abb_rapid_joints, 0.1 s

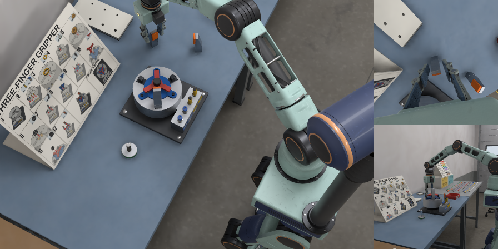R joints 29 63 16 60 -16 60 16, 637 -236 72, 0 0 -100, -49 -87 0, 42. Torso joints 408. Base. Camera 49 682 1849, 17 -35 -92, -89 -47 1
MoveAbsJ [28.8,62.5,15.6,59.5,-16.0,59.7,16.2], vmax, fine, tool0;
g_MoveTo 42.3;
Set_torso [408.1];
Set_base [0.0,0.0,0.0];

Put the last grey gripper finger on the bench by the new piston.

MoveAbsJ [28.9,60.9,15.8,59.5,-15.6,61.3,16.0], vmax, fine, tool0;
Set_base [-0.1,0.2,0.0];
